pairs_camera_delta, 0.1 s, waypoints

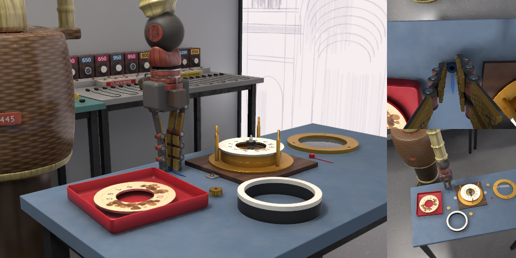R -54 72 1055, 2 97 23, 75 -17 64, 15. Camera 334, -1 -97 -23

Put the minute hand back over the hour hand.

position x=+1 y=-9 z=-2 rotation rx=+0.0 ry=+0.6 rz=+0.5 grip=-14
